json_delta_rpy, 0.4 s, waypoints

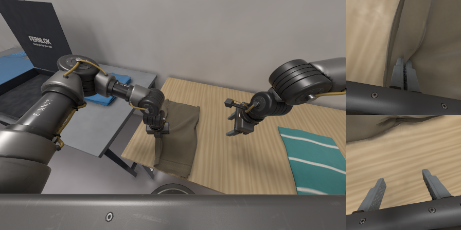R 410 -260 973, 25 10 -96, 93 -29 21, 71. L 438 69 831, 13 -4 -99, -1 -100 4, 3. Base. Head 0 52. Camera 125 0 1417, 62 0 -79, 0 -100 0

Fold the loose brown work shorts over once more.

{"left": {"position": {"x": 0.1, "y": 5.5, "z": 14.3}, "rotation": {"roll": 0.0, "pitch": 0.1, "yaw": -0.1}}}
